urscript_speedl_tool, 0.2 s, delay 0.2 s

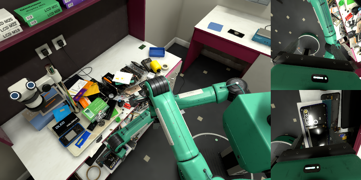R -148 1047 275, -10 99 -4, -81 -6 58, 90. L 64 665 350, 0 100 0, -9 0 100, 110. Camera 1089, -2 80 60, 100 3 0

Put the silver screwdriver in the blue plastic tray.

speedl(in_tool([-0.069, 0.001, -0.157, 0.00, -0.02, -0.05]), a=5) # right
rq_move(46) # right
speedl(in_tool([0.000, 0.000, 0.000, 0.00, 0.00, 0.00]), a=5) # left
rq_move(0) # left
